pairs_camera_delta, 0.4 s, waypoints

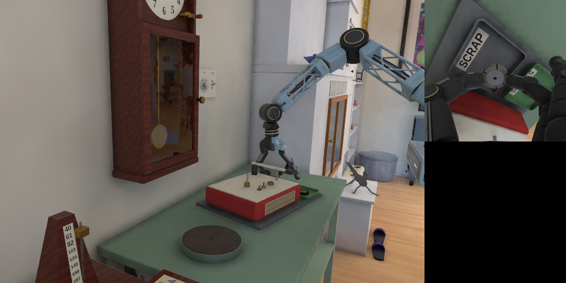R 280 148 1437, 10 98 16, 98 -7 -19, 34, tips 0 -30 158, 30 97 176, 0 27 160, -30 95 177. Camera 1220, 2 -98 -19

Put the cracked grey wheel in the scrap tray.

position x=+0 y=+7 z=+1 rotation rx=+0.1 ry=+0.5 rz=+0.3 grip=-15 thumb thumb_x=+0 thumb_y=+7 thumb_z=-3 index index_x=+0 index_y=+0 index_z=+0 middle middle_x=+0 middle_y=-10 middle_z=-4 ring ring_x=+0 ring_y=+0 ring_z=+0
